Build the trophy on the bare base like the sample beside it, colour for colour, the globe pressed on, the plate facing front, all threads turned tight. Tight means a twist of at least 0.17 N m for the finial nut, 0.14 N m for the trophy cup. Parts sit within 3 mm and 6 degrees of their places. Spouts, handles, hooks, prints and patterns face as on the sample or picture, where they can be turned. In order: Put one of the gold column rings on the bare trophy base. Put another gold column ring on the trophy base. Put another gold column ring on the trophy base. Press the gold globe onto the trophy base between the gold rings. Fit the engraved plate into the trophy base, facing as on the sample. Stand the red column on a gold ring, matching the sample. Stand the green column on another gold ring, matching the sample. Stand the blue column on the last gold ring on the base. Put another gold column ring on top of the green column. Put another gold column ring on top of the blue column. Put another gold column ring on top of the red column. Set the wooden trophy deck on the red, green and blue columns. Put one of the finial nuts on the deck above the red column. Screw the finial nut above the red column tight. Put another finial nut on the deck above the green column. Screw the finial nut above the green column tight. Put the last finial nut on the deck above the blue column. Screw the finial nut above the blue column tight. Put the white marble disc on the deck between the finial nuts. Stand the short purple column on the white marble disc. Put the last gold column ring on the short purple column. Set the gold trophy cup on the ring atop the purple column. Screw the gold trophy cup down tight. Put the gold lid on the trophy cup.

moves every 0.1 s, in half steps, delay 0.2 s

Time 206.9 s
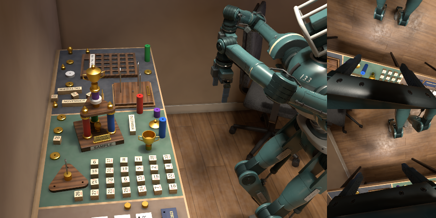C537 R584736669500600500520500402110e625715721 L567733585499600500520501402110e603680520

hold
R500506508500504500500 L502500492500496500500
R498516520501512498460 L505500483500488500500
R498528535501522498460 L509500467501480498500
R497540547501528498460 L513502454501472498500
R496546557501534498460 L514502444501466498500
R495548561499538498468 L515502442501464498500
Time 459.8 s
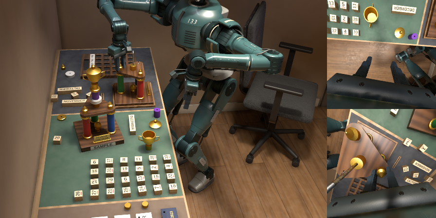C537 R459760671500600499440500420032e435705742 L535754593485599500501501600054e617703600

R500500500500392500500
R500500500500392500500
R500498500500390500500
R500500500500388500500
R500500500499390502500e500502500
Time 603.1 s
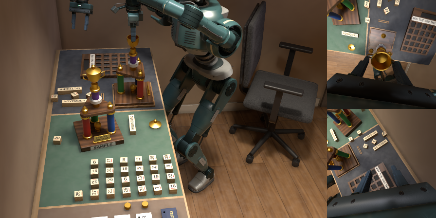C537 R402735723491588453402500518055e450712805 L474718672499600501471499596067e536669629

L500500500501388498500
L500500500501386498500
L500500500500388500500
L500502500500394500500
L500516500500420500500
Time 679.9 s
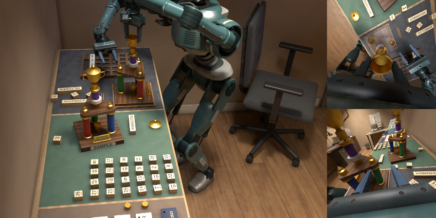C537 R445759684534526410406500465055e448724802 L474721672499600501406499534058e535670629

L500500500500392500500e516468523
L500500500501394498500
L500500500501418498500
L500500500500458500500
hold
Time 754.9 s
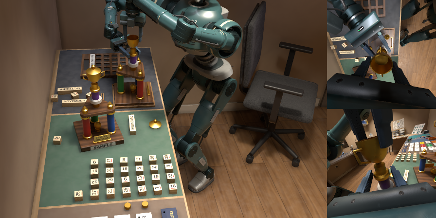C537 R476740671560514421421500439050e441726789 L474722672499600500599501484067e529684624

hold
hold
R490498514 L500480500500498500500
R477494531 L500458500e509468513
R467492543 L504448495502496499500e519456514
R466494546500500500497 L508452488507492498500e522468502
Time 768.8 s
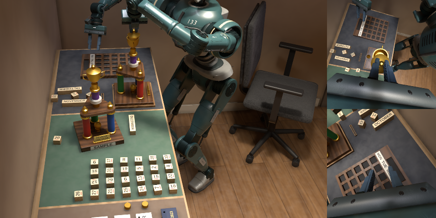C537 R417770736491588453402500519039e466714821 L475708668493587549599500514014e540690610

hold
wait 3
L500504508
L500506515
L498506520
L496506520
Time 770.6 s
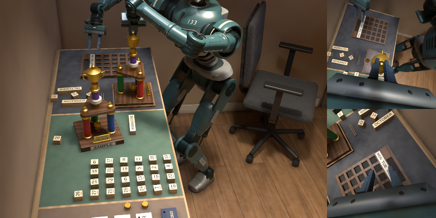C537 R417770736491588453402500519039e466714821 L474713673493587549599500514014e538692611

L500504500
L500506500
L500508500
L500500500
hold
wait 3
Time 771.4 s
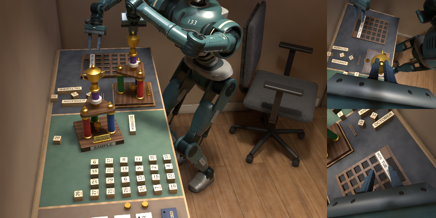C537 R417770736491588453402500519039e466714821 L474714673493587549599500514014e538692611

hold
L500500500500500500513
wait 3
L501498498
L500482492
L503464482
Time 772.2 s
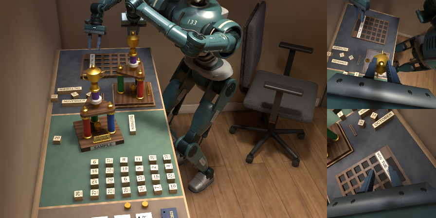C537 R417770736491588453402500519039e466714821 L474714673493587549599500514027e538692611

L508450473
L515448463
L531454449
L549470437
L557482433
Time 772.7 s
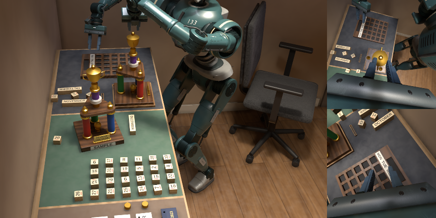C537 R417770736491588453402500519039e466714821 L478702665493587549599500514027e542688609

L555486437
L542490454
L525494472
L513498485
hold
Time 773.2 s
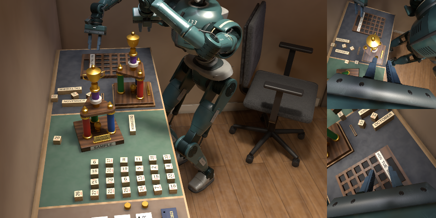C537 R417770736491588453402500519039e466714821 L490698651493587549599500514027e554690602

hold
hold
hold
hold
hold
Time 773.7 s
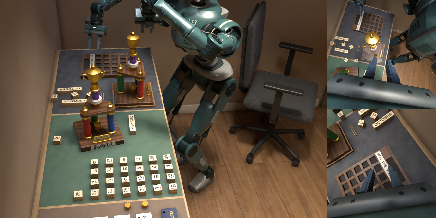C537 R417770736491588453402500519039e466714821 L491698650493587549599500514027e555690602

hold
hold
hold
hold
hold
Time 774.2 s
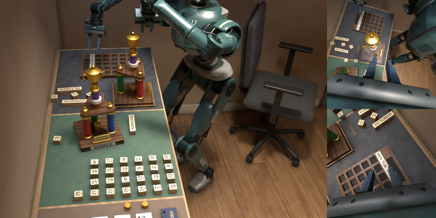C537 R417770736491588453402500519039e466714821 L491698650493587549599500514027e554690602

done
